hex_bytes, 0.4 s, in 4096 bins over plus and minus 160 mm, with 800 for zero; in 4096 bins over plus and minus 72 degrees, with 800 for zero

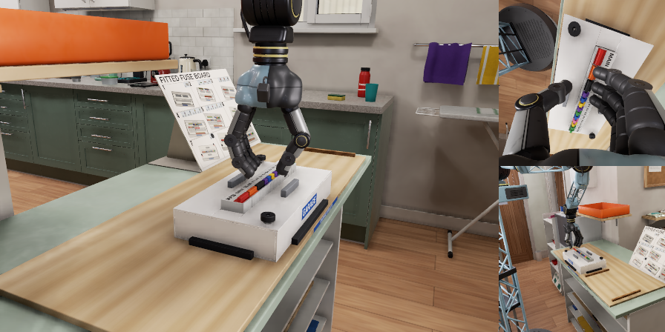R 36 206 712, 0 100 0, -98 0 20, 34, tips 0 -30 176, 30 27 178, 0 28 178, -30 27 178. Camera 352, 1 29 96, 100 -2 0

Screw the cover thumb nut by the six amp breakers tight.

5E185080C80E7FD46FC5F800800800800800800800800800800800800
